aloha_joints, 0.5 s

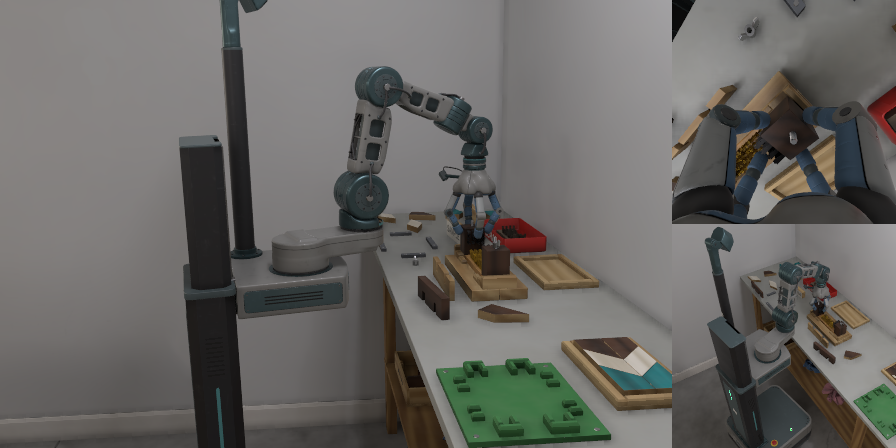R joints -10 5 4 118 0 59 15, 538 59 973, 0 0 -100, 99 -17 0, 55, tips 0 -38 157, 46 0 157, 0 36 157, -46 0 156. Torso joints 583. Base. Camera -193 -1597 1407, 21 95 -22, 98 -22 -3
[-0.178, 0.080, 0.069, 2.053, 0.006, 1.023, 0.262, 0.34, 0.000, -0.038, 0.157, 0.046, 0.000, 0.157, 0.000, 0.036, 0.157, -0.046, 0.000, 0.156, 0.583, 0.000, 0.000, 0.000]

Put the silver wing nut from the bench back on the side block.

[-0.207, 0.003, -0.157, 2.081, 0.010, 1.217, 0.098, 0.52, 0.000, -0.052, 0.157, 0.053, 0.000, 0.157, 0.000, 0.051, 0.157, -0.052, 0.000, 0.157, 0.583, 0.000, 0.000, 0.000]
